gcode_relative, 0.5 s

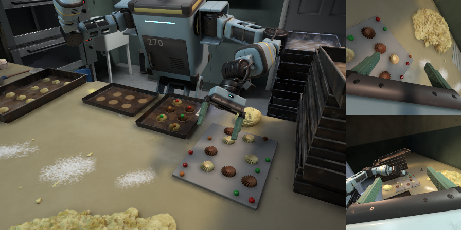R 470 -76 513, 28 96 -7, 96 -27 6, 110. L 643 475 135, 75 0 -66, 38 -82 43, 110. Base. Camera 1246 623 546, -77 -39 -51, -44 90 -1

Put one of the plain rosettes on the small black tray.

T2 G91 G1 X15.5 Y-6.6 Z-9.6 A15.9 B2.7 C-10.4 S110.0
